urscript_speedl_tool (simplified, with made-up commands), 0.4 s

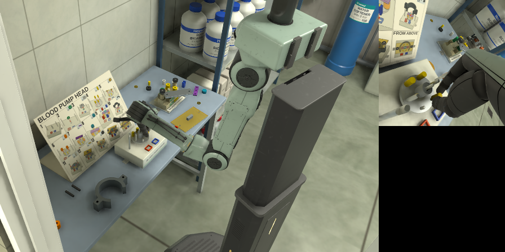R -74 1145 1183, 16 99 3, 10 -5 99, 0, tips 20 42 149, 22 69 150, 8 54 77, -14 52 68. Base. Camera 1257, 7 68 73, 100 -10 0

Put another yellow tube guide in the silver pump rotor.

speedl(in_tool([0.001, -0.001, 0.006, 0.00, 0.00, 0.00]), a=5)
rq_move(254)
set_thumb([0.000, 0.007, -0.004])
set_index([0.000, -0.006, -0.002])
set_middle([0.000, 0.000, 0.000])
set_ring([0.000, 0.000, 0.000])
set_base([0.000, 0.000, 0.000])
